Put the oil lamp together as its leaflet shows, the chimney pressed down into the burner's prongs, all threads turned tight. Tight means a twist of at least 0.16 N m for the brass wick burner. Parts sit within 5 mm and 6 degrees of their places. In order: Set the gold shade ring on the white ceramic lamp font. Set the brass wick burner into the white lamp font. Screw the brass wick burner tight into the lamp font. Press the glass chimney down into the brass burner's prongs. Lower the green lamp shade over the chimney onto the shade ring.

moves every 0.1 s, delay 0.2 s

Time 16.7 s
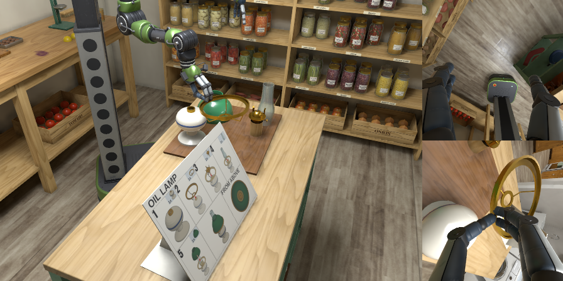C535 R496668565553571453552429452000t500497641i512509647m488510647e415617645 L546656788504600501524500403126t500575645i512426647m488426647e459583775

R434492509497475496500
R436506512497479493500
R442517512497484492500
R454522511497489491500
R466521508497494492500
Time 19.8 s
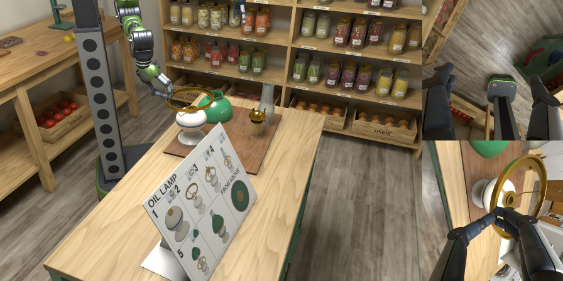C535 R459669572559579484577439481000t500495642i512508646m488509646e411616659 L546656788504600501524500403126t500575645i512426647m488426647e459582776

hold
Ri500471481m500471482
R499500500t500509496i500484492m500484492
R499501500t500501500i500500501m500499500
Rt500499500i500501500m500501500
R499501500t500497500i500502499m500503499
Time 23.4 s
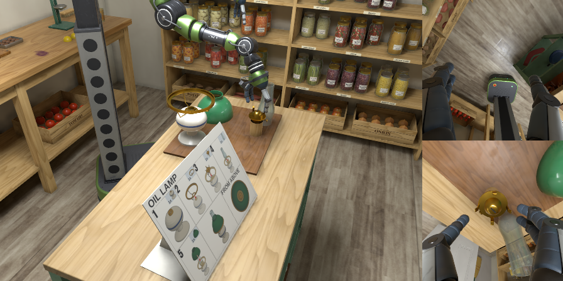C535 R551679574506600506445498583083t500449645i512550647m488550646e461603622 L546656788504600501524500403126t500575645i512426647m488426647e459583775

hold
hold
R499504501
R498510501
R498517502
R499522502500500500500
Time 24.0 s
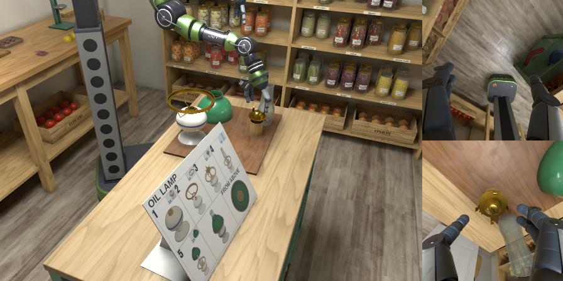C535 R551680574507600506445498583083t500449645i512550647m488550646e461603622 L546656788504600501524500403126t500575645i512426647m488426647e459583775

R500525503
R500524502
R500520502
R500515501
hold
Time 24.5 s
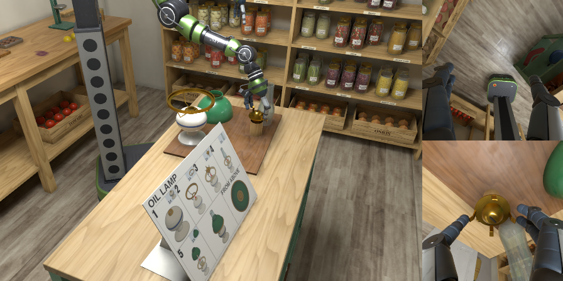C535 R551689575506600506445498583083t500449645i512550647m488550646e465601620 L546656788504600501524500403126t500575645i512426647m488426647e459583775

R499503501
hold
hold
hold
hold
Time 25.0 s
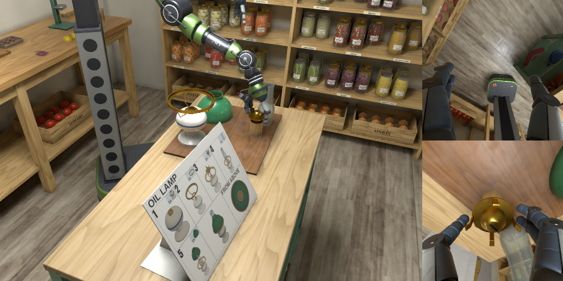C535 R552693575506600506445498583083t500449645i512550647m488550646e468599619 L546656788504600501524500403126t500575645i512426647m488426647e459583775

hold
R498498501
R497497501
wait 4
Rt500509500i500492500m500491500
Rt500512500i500488500m500488500
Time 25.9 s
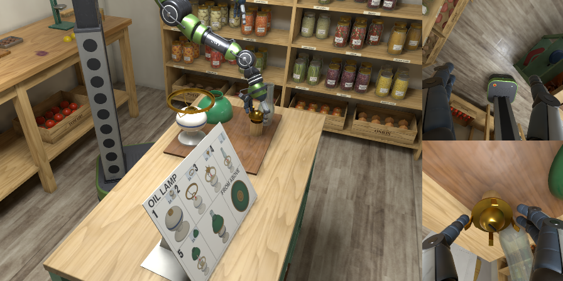C535 R551693575506600506445498583083t500449645i512550647m488550646e467599619 L546656788504600501524500403126t500575645i512426647m488426647e459583775

Rt500512500i500488500m500488500
Rt500499500i500488500m500489500
Rt500512498i500492499m500491499
Rt500527494i500483497m500482497
Rt500541488i500476495m500476495
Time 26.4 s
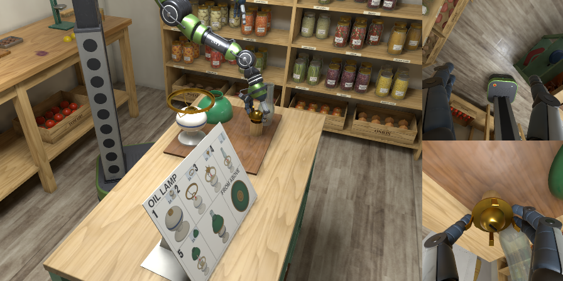C535 R551693575506600506445498583067t500455646i512539647m488539647e467599619 L546656788504600501524500403126t500575645i512426647m488426647e459583775

Rt500538489m500474494
R499493500t500538488i500471493m500470493
R499484500t500537489i500470493
R498469501
R498454501
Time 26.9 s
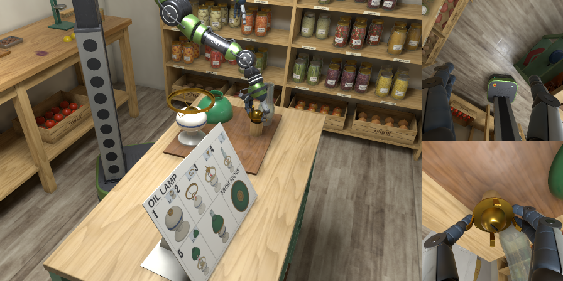C535 R551692575506600506445498583063t500460644i512541647m488540646e467599619 L546656788504600501524500403126t500575645i512426647m488426647e459583775

R497447501
R497448500
R492460494500501501500
R483476485500502501500
R472491475500504501500
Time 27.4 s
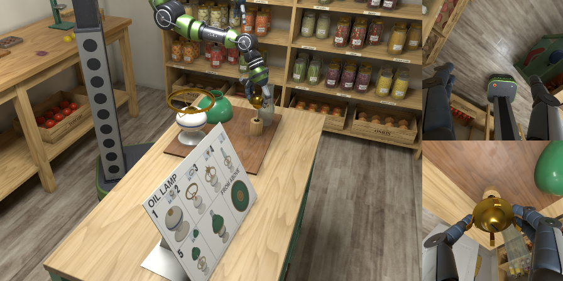C535 R551674575507600506445499583063t500460644i512541647m488540646e460604622 L546656788504600501524500403126t500575645i512426647m488426647e459583775

R461504467500506500500
R457511466500506500500
R461512471500505499500
R472508480
R485504490500502500500
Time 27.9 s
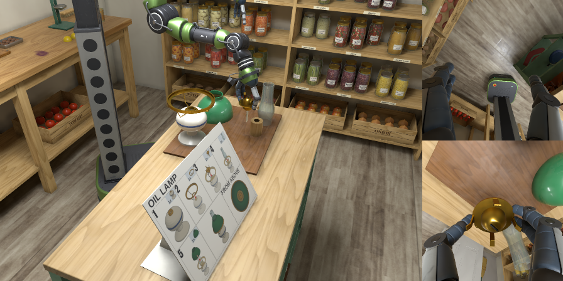C535 R538673563506600506451498587063t500460644i512541647m488540647e453607621 L546656788504600501524500403126t500575645i512426647m488426647e459583775

R494501497
hold
hold
hold
B500501500
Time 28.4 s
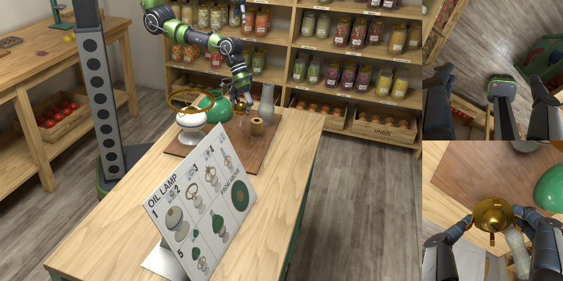C535 R533675560506600506453498588063t500460644i512541647m488540647e450608620 L546656788504600501524500403126t500575645i512426647m488426647e459583775

B500508500
R498498501 B501522500
B502537499
B502549499
B502557500
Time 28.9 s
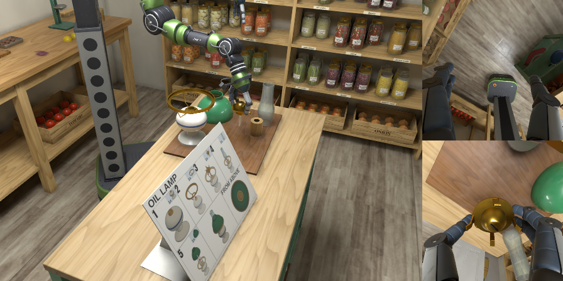C535 R532676564506600507453497588063t500460644i512541647m488540647e449608624 L545655792504600502523501403126t500575645i512426647m488426647e458583779

B503560500
B503557499
B502549499
B501537500
B501523500
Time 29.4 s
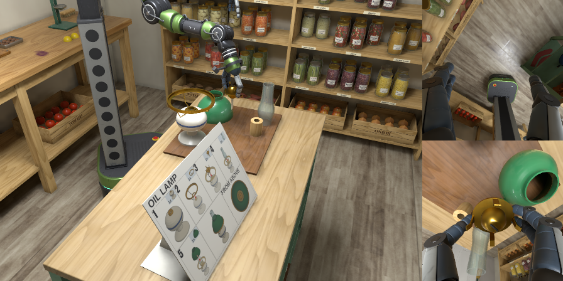C535 R526674596506600505453498588063t500460644i512541647m488540647e443608653 L539656824504600500523499403126t500575645i512426647m488426647e453583808

hold
hold
hold
hold
hold
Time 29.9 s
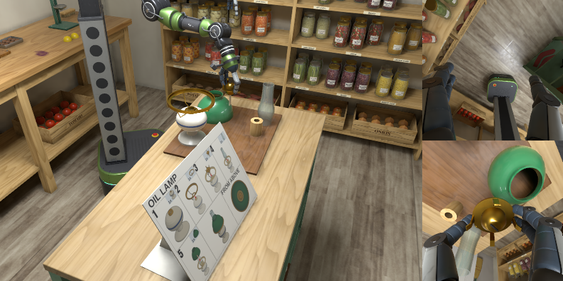C535 R524675602506600506453498588063t500460644i512541647m488540647e441608663 L538656830504600501523500403126t500575645i512426647m488426647e451583818

hold
hold
hold
hold
hold
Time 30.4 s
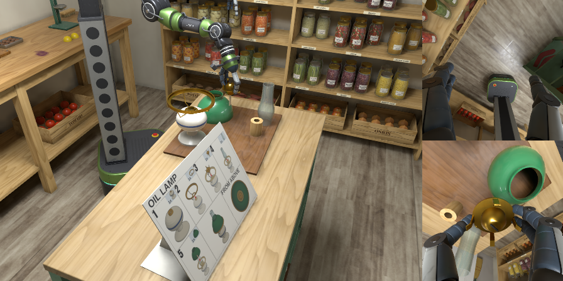C535 R524675603506600506453498588063t500460644i512541647m488540647e441608663 L538656831504600501523500403126t500575645i512426647m488426647e451583818

hold
hold
hold
R495490497500501500500
R492481491500502500500
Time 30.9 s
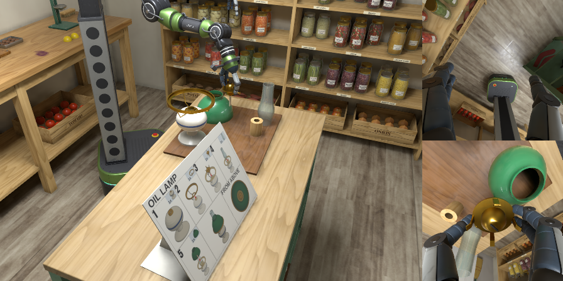C535 R524675602506600506453498588063t500460644i512541647m488540647e441608663 L538656830504600501523500403126t500575645i512426647m488426647e451583818

R486467483500503500500
R482457477500504500500
R477448472500505499500
R474444469500505499500
R470443468500505499500
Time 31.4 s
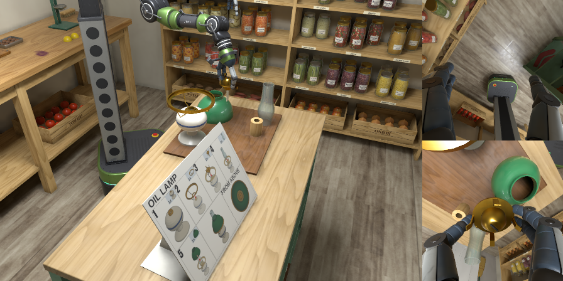C535 R520664596507600506456498590063t500460644i512541647m488540647e440608662 L538656830504600501523500403126t500575645i512426647m488426647e451583818

R467445467500504499500
R464455467500504499500
R461468467499504499500
R456489466499504501500
R452508467500505502500
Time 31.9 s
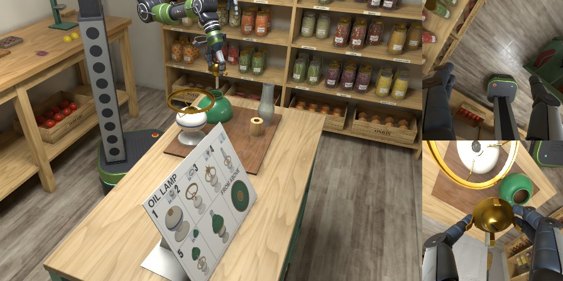C535 R507643582509599505462499593063t500460644i512541647m488540647e437608656 L538656830504600501523500403126t500575645i512426647m488426647e451583818

R451524469500505502500
R454531473500505501500
R462529479500504500500t500536490
R471523485500503500500
R482513492
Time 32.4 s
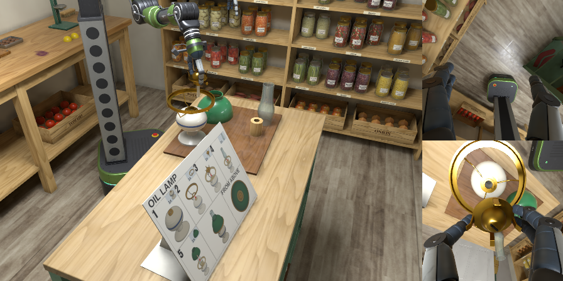C535 R489649568508600505469498595063t500460644i512541647m488540647e431608653 L538656830504600501523500403126t500575645i512426647m488426647e451583818

hold
hold
hold
hold
hold
hold
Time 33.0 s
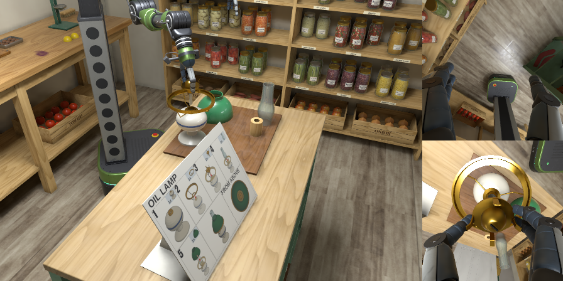C535 R483654565508600504471498596063t500460644i512540647m488540647e428609653 L538656830504600501523500403126t500575645i512426647m488426647e451582818

hold
R499503500t500534491i500472493m500471493
R499509499500500501500t500532493i500474494m500473494
R499518499t500531493m500474494
R499524500t500530494i500476495m500475495
R499529501t500529494m500476495
R499530501i500477495
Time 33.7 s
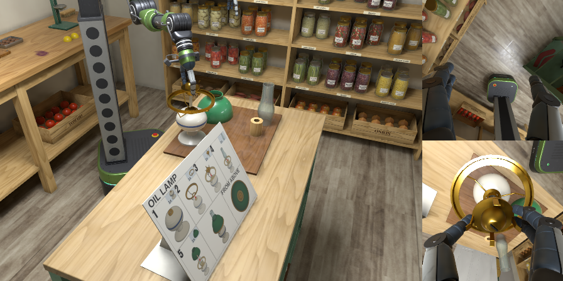C535 R483656565507600505471498596064t500459644i512540646m488540646e429609652 L538656830504600501523500403126t500575645i512426647m488426647e451583818

R499527501m500477495
R499521501
R499516501
R499511501t500528495i500478496
R498507501
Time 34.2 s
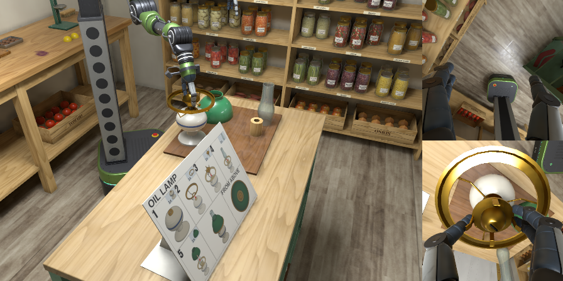C535 R483669565507600505471497596064t500459645i512540646m488540646e429609653 L538656830504600501523500403126t500575645i512426647m488426647e451583818

hold
hold
hold
R498500500501511500500
R498501500501523500500
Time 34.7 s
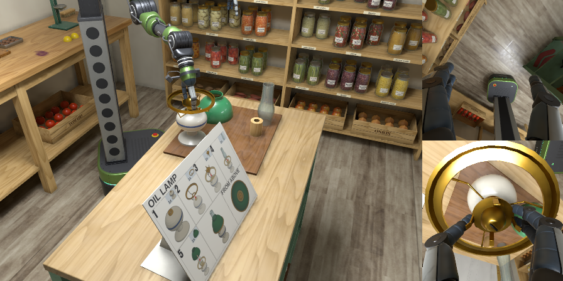C535 R483672565507600504471498596064t500459645i512540646m488540646e429609653 L538656830504600501523500403126t500575645i512426647m488426647e451583818

R498501501501539500500
R498502501500550500500
R498502501500560500500
R498502501501566500500
R498502501501569500500
